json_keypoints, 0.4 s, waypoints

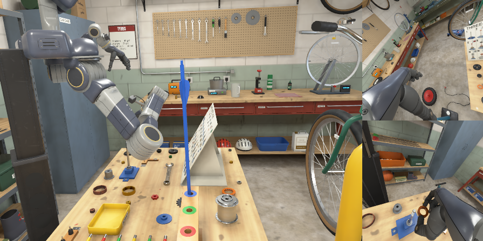R 274 -78 1032, -34 -4 -94, -10 100 -1, 14, tips 18 26 106, 17 66 108, 6 44 65, -10 42 58, -22 41 53. L 417 331 1316, 0 0 -100, -100 0 0, 96, tips 15 12 123, 21 -106 124, 4 -106 125, -13 -107 122, -28 -104 102. Base. Camera -156 -1100 1393, 55 79 -26, 82 -58 -3
{"right": {"points": [314.7, -72.9, 1144.4, 275.5, -94.3, 1031.7, 272.3, -60.7, 1031.5], "thumb": [17.6, 26.3, 106.4], "index": [17.3, 66.2, 108.1], "middle": [6.5, 44.0, 65.4], "ring": [-10.3, 42.0, 58.3], "little": [-21.9, 41.3, 52.5]}, "left": {"points": [417.1, 331.3, 1435.6, 358.7, 331.0, 1315.8, 474.7, 331.1, 1315.5], "thumb": [15.1, 12.0, 123.1], "index": [21.1, -105.7, 124.2], "middle": [4.0, -106.2, 125.3], "ring": [-12.5, -106.9, 121.5], "little": [-28.1, -104.4, 102.2]}, "base": [0.0, 0.0, 0.000]}

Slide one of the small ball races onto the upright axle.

{"right": {"points": [298.4, -65.7, 1133.6, 254.3, -95.8, 1025.1, 251.2, -65.4, 1022.3], "thumb": [17.4, 27.9, 105.0], "index": [18.1, 61.6, 106.3], "middle": [6.5, 44.0, 65.5], "ring": [-10.4, 42.0, 58.4], "little": [-21.3, 41.1, 51.7]}, "left": {"points": [416.3, 331.0, 1435.8, 358.1, 330.8, 1315.9, 474.1, 330.8, 1315.8]}, "base": [0.6, -0.3, 0.001]}
